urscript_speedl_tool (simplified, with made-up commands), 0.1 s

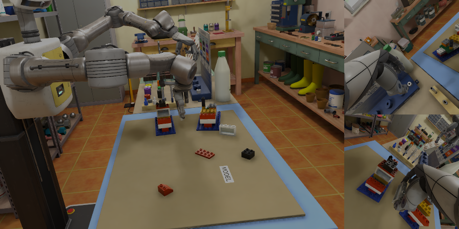R -5 431 1093, 0 100 0, -11 0 99, 38, tips 12 13 134, 17 87 136, 7 47 74, -11 44 66. L 50 292 1445, 0 100 0, -99 0 17, 44, tips 14 -21 134, 26 -81 135, 7 -81 135, -11 -44 71. Base. Camera 520, -4 37 93, 100 9 0

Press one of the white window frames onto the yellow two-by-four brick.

right: speedl(in_tool([-0.076, 0.027, -0.044, 0.01, -0.02, 1.44]), a=5)
right: rq_move(198)
right: set_thumb([0.000, 0.000, 0.000])
right: set_index([0.000, 0.000, 0.000])
right: set_middle([0.000, 0.000, -0.013])
right: set_ring([0.000, 0.010, -0.011])
left: speedl(in_tool([0.000, 0.000, 0.000, 0.00, 0.00, 0.00]), a=5)
left: rq_move(147)
left: set_thumb([0.000, 0.000, 0.000])
left: set_index([0.000, 0.000, 0.000])
left: set_middle([0.000, 0.000, 0.000])
left: set_ring([0.000, 0.000, 0.000])
set_base([0.000, 0.000, 0.00])
